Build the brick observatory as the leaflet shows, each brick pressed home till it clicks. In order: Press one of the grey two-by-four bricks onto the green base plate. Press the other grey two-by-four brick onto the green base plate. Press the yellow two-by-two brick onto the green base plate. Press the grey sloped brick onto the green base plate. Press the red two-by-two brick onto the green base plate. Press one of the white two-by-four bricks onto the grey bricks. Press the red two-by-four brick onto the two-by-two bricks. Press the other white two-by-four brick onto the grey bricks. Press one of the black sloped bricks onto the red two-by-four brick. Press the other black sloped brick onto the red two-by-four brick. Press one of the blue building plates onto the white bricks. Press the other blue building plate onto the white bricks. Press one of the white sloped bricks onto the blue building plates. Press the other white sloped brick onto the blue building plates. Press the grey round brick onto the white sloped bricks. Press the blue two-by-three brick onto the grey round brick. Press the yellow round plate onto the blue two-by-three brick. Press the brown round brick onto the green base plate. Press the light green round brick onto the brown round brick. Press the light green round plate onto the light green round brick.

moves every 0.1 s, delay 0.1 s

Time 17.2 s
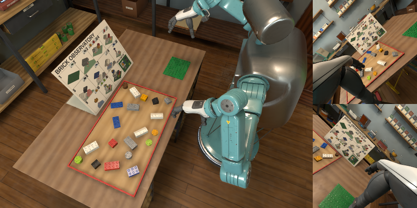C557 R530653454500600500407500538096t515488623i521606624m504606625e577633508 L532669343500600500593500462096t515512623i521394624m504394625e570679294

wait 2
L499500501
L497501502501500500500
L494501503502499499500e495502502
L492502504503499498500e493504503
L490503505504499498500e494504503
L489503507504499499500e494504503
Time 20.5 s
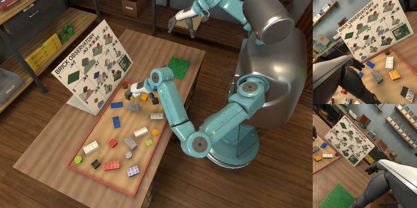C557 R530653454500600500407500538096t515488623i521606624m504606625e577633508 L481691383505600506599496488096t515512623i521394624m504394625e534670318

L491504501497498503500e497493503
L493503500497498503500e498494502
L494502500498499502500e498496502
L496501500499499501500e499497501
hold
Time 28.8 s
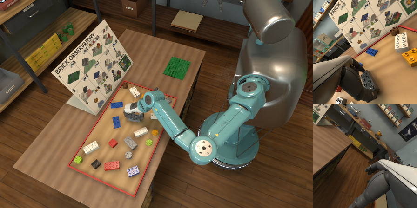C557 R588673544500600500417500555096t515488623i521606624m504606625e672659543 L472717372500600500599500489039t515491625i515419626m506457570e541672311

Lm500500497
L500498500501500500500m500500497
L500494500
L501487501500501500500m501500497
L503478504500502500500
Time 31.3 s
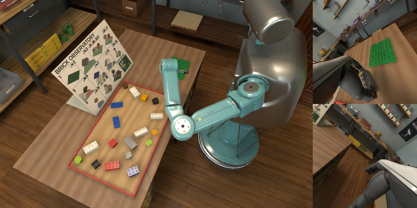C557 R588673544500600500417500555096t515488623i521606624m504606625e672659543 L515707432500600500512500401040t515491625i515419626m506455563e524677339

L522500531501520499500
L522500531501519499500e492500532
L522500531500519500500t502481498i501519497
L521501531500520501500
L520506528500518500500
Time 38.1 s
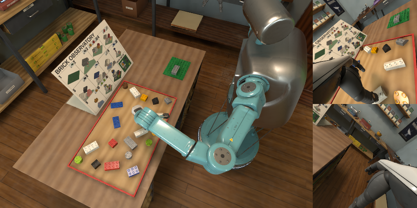C557 R588673544500600500417500555096t515488623i521606624m504606625e672659543 L479706355502600501555500416049t515497624i515409625m506457574e552664301

L480503457499488501500
L484505467500490501500
L490508480500494500500
L495510490499497500500
L498507497
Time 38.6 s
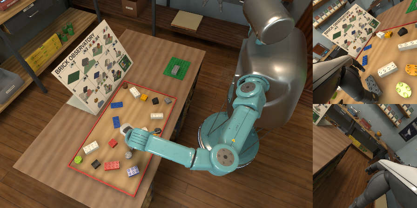C557 R588673544500600500417500555096t515488623i521606624m504606625e672659543 L470709338502600501568500427049t515497624i515409625m506457574e553664300

hold
hold
L500501500
hold
L500500500
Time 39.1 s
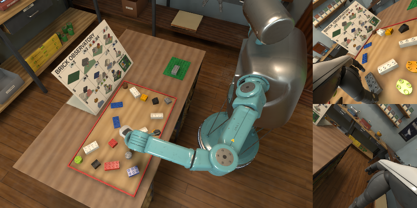C557 R588673544500600500417500555096t515488623i521606624m504606625e672659543 L470710337501600500569499427049t515497624i515409625m506457574e553664300

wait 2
L500501500500499501500
L500504500
L500509500500499501500
L500513500
L500512500
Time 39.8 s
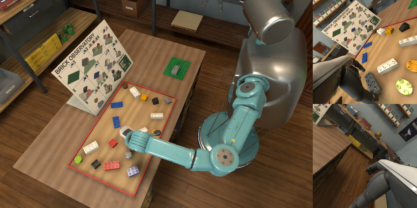C557 R588673544500600500417500555096t515488623i521606624m504606625e672659543 L470713338500600500570500428049t515497624i515409625m506457574e553664300

L500509500t500497500i500504500
L500505500t500491500i500509500
L500503500t500487500i500513500
Lt500498500i500502500
Lt500493500i501507500m500500499
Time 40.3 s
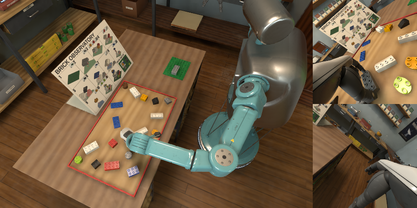C557 R588673544500600500417500555096t515488623i521606624m504606625e672659543 L470716338500600500570500428040t515491624i515416625m506457574e553665300

Lt500486499i501514499m500500497
Lt501481498i502519498
Li501518498m500500497
Lt501480498i501520498m500500497
Lm500500497
Lm500500497
hold
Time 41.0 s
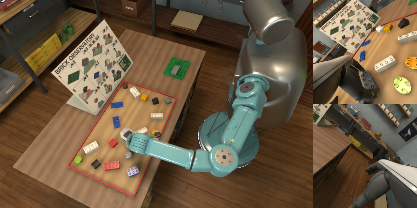C557 R588673544500600500417500555096t515488623i521606624m504606625e672659543 L470716338500600500570500428038t515490624i515417625m506457568e553665300

L500498500m500500497
L500494500
L501486502500500499500m500500497
L502478506500501499500
L507478519500505500500
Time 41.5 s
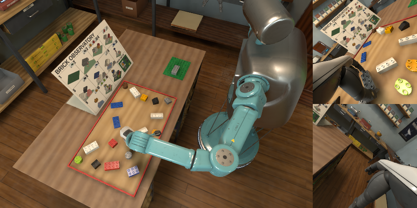C557 R588673544500600500417500555096t515488623i521606624m504606625e672659543 L470711339501600500569500428038t515490624i515417625m506457564e553664300

L515484537500510500500m500499499
L520492549500514500500e495499503
L522496553500515500500
L522498554500515500500
L523500554501515499500
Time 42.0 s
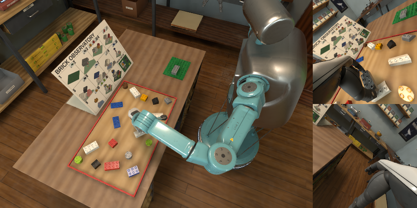C557 R588673544500600500417500555096t515488623i521606624m504606625e672659543 L480706362500600499551500414039t515490624i515417625m506456563e550664302

L522500554501515499500
L522500554500515500500
L522500554500515500500
L522500554501515500500
L522500554501516500500e476509527
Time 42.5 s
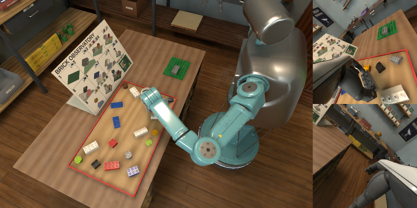C557 R588673544500600500417500555096t515488623i521606624m504606625e672659543 L492706391500600500526500403039t515490624i515417625m506456563e540671312

L522500554500515500500e476508530
L522500554500515500500e476508534
L522500553500515499500
L522500553501515499500
L522500554501515500500
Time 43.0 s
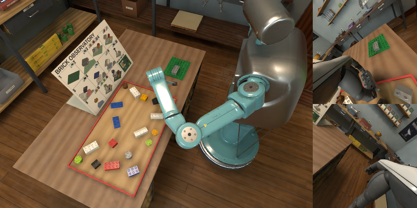C557 R588673544500600500417500555096t515488623i521606624m504606625e672659543 L504706419501600500499500400039t515490624i515417625m506456563e527675331

L522500554501515501500
L522500553500515500500
L522501553500515500500e488500551
L522502554500515500500e491499552
L521507549501513500500e496502548
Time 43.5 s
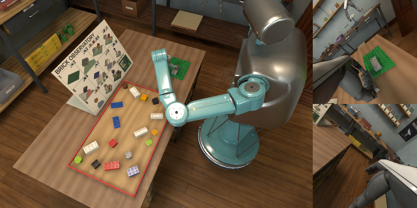C557 R588673544500600500417500555096t515488623i521606624m504606625e672659543 L516707447501600499471500404039t515490624i515417625m506456563e520677358

L517513540501511500500
L511516526501507500500
L505516512
L501512503500501501500
hold
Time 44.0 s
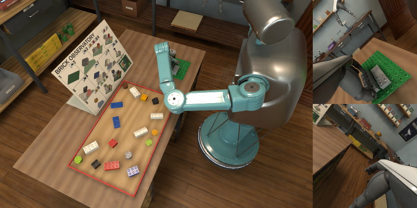C557 R588673544500600500417500555096t515488623i521606624m504606625e672659543 L521714459500600500461500408039t515490624i515417625m506456563e521680369

hold
hold
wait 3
L502501499
L503502498501501500500
L503502498
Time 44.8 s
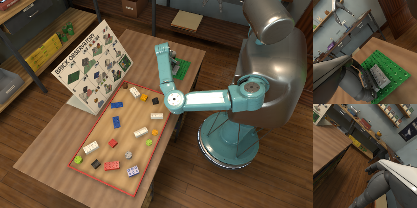C557 R588673544500600500417500555096t515488623i521606624m504606625e672659543 L522714459500600500460500408039t515490624i515417625m506456563e521680369

L501502499500501500500
L500502500
L500502501
L501503502
L501504502
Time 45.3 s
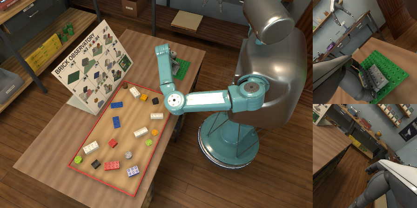C557 R588673544500600500417500555096t515488623i521606624m504606625e672659543 L522715458500600500459500409039t515490624i515417625m506456563e522681369

L500505501
L500505500
L500505500
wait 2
L500508500t501472495i503527495m500499500
L500512500t501470494i503529494
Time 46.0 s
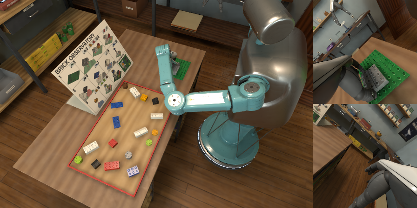C557 R588673544500600500417500555096t515488623i521606624m504606625e672659543 L522716459500600501459500409039t515490624i515418625m506455563e522682369

L500515500t501469494
L499517499t502469495
L499516499
L499514499499500499500
hold
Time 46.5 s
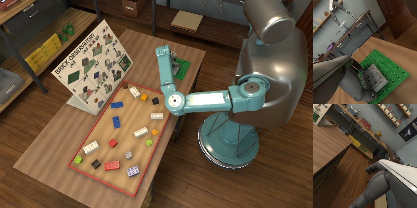C557 R588673544500600500417500555096t515488623i521606624m504606625e672659543 L523717459500600501459501409039t515491624i514419625m506455563e522682369

hold
L499506499t501484499i502514499
L499500499498500499500t499500500i500500501
L499499499t500501500i500499500
Lt500502500i500499500
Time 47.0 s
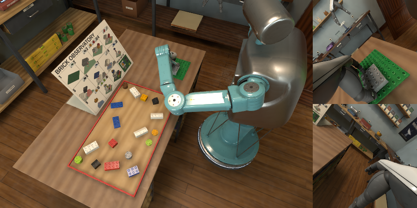C557 R588673544500600500417500555096t515488623i521606624m504606625e672659543 L522717459501600500459500409042t515492624i514417625m506455563e522682369

L500499500t500502500i500499500
L500497500t500503500i500498500
L500492500t500505500i500494500m500501504
L499486499t500503500m500500506
L494480492t500501500i501497500m500500506
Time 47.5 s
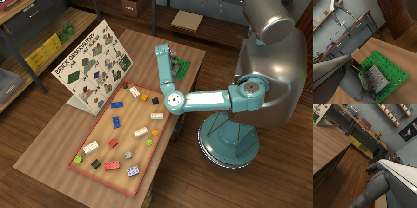C557 R588673544500600500417500555096t515488623i521606624m504606625e672659543 L522714458501600499459500409049t515497624i514411625m506455566e521681370

L488478482t500496500i501504500m500501508
L480483470t500490500i501510500
L474490462500501500500t500487500i500513500e498492471
L471496459t500488500i500506500
L471498458t500497500i500505500
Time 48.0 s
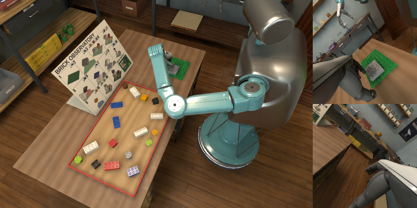C557 R588673544500600500417500555096t515488623i521606624m504606625e672659543 L511706443501600500458500409031t515485624i515422625m506457574e520676358

L471500457t500498500i500503500
L471500457t500498500
L471501457499501500500t500501500i499500500
L471501458t500496500i500505500m500500499
L471501458t500499500i500501500m499500500e503493483
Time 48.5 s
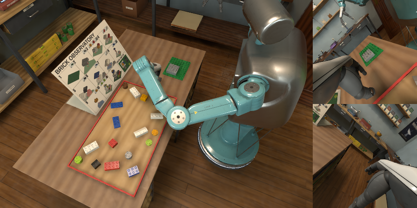C557 R588673544500600500417500555096t515488623i521606624m504606625e672659543 L496706421501600500457500409028t515483624i515425625m506457574e522676345

L471501459t500496500i500503500m499500500e503492486
L475503464t500499500i500498500m500500501
L481506472
L488509483
L494509492
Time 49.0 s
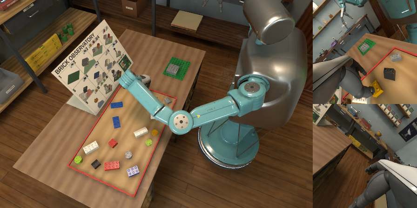C557 R588673544500600500417500555096t515488623i521606624m504606625e672659543 L484709404501600500457500410025t515481624i515425625m506457574e523674340

L498507497
hold
L500501500500501500500
hold
hold
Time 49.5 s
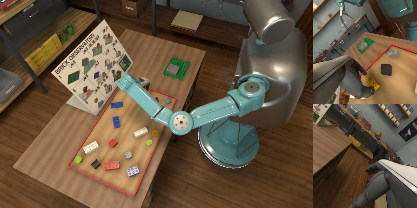C557 R588673544500600500417500555096t515488623i521606624m504606625e672659543 L484710404501600499457500410025t515481624i515425625m506457574e523675340

hold
L500505499500500501500
L499511498
L499514498
L500513499t500498500i500503500
L500509500t500492500i500508500
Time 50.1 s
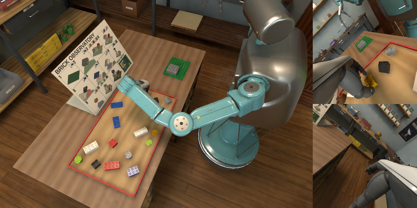C557 R588673544500600500417500555096t515488623i521606624m504606625e672659543 L484715403500600499457500410025t515481624i515425625m506457574e524677340

L500504500t500488500i500512500
Lt500489500i500512500
Lt500498499i500503499
Lt501492497i502509497m500500497
Lt502484495i503516494
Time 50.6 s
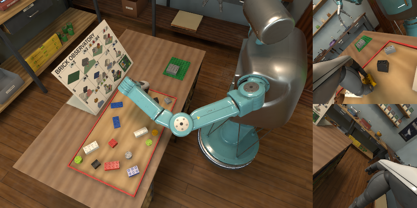C557 R588673544500600500417500555096t515488623i521606624m504606625e672659543 L484716403500600499457500410016t515475624i515432625m506456574e524677340

Lt502482495i503516495m500500497
Lt502481495i502517495m500500497
Lm500500497
Lm500500497
Lm500500497
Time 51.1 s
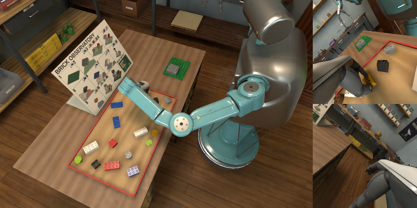C557 R588673544500600500417500555096t515488623i521606624m504606625e672659543 L484716403500600499457500410014t515474624i515433625m506456569e524677340

L500498500
L500494500501500501500m500500497
L501487501
L503479504m500500497
L510478514500499500500
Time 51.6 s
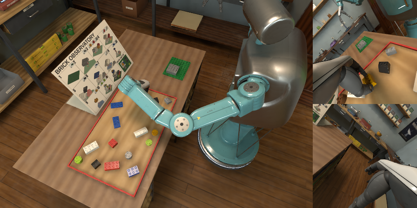C557 R588673544500600500417500555096t515488623i521606624m504606625e672659543 L484711404499600500457500410014t515474624i515433625m506456565e524676339

L522483529e497495504
L530490539m500499499e497499508
L533496543e496502512
L533499544
L533500544500499499500
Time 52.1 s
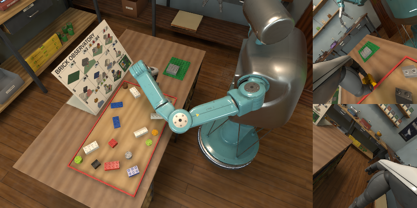C557 R588673544500600500417500555096t515488623i521606624m504606625e672659543 L499706422499600500458499409015t515474624i515433625m506455563e522675344

L533500544
L534500544501499500500
L533500544
L533500543e497500529
L533500543500499500500e498498531
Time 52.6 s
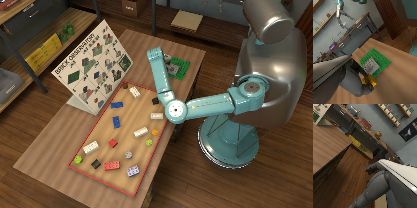C557 R588673544500600500417500555096t515488623i521606624m504606625e672659543 L516706445499600500459500409015t515474624i515433625m506455563e520677358

L533500543e499498534
L533501544501499500500
L533503544
L530507539
L524514531
